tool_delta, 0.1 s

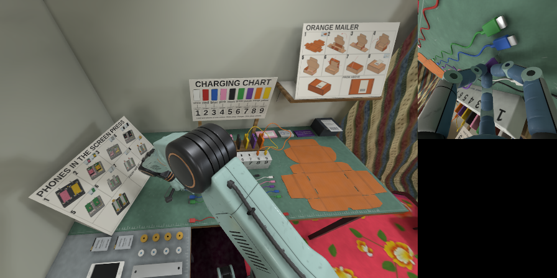R -58 656 330, 62 78 2, -41 30 86, 6, tips 0 -9 148, 12 7 141, -8 4 147. Base. Camera 695, 0 71 71, 100 0 0

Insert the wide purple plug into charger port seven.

R505504506487522499498t500515493i500500500m516491490 B500500500
